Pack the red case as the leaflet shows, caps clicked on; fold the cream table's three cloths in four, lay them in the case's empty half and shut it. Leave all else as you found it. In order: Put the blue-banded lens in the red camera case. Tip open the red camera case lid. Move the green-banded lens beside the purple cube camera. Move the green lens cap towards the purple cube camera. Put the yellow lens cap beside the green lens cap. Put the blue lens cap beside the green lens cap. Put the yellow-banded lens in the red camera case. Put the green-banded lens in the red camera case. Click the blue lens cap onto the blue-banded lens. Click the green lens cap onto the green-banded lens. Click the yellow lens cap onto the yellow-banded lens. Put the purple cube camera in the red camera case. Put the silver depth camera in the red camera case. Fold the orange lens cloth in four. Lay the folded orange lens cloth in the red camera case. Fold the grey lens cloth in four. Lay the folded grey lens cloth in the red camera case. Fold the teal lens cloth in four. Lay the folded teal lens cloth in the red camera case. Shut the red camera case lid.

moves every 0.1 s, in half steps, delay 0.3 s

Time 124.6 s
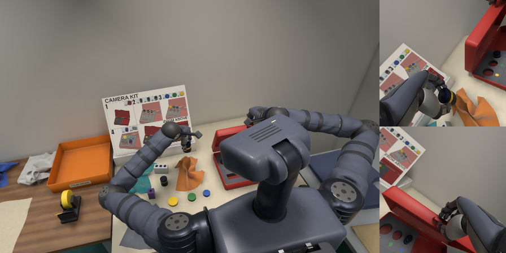C540 R557677461494596527479473594014t516538622i521566625m504569625r487562621l472563609e644652413 L482694452502600508477508403034t515479624i524430626m507430625r490457556l478458551e420678374

hold
R501498497t502522490i500483494
hold
hold
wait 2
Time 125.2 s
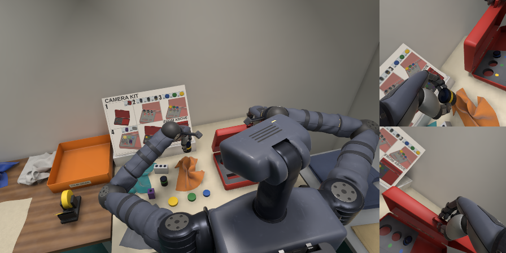C540 R557677461494596527479472594014t516537623i521566625m504568625r487562621l472563609e645652413 L482694452502600508477508403034t515479624i524430626m507430625r490457556l478458551e420678374

R500500500500500500500
hold
R501500497
hold
Rt502517493i500487496m500492497
Rt501506498i500496499m500497499
Rt500499500i500501500m500501500r500501500l500501500
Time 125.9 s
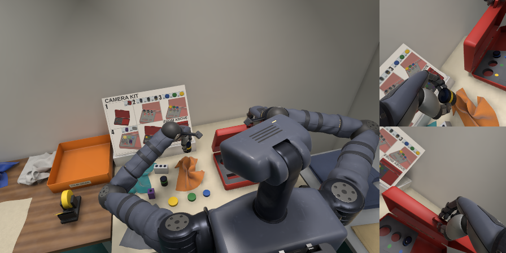C540 R557677461494596528479472594015t516537623i521566625m504568625r487562621l472563609e645652413 L482694452502600508477508403034t515479624i524430626m507430625r490457556l478458551e420678374

Rt500498500i500502500m500502500r500503500l500503500
Rt500498500i500503500m500503500
Rt500498500m500502500
Ri500499500m500499500r500501500l500501500
Rm500496500
hold
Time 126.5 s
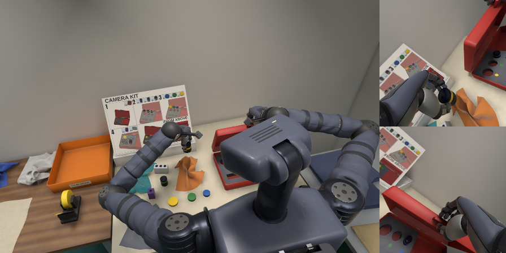C540 R557677461494596527479472594019t516535623i521568625m504571625r487564621l472566609e645652413 L482694452502600508477508403034t515479624i524430626m507430625r490457556l478458551e420678374

Rm500498500
hold
hold
R501496497507500501500
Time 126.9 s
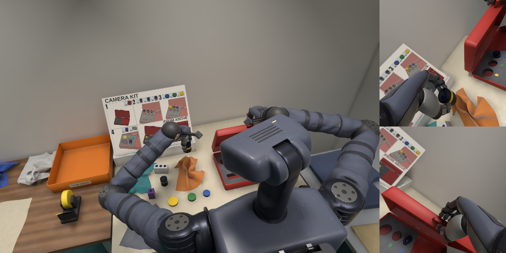C540 R557677461494596527479472594018t516533623i521567625m504568625r487565621l472566609e645652413 L482694452502600508477508403034t515479624i524430626m507430625r490457556l478458551e420678374

R501492497515500503500
R501494497518500504500
R501498497516500505500
R501500497511500503500t500501500
hold
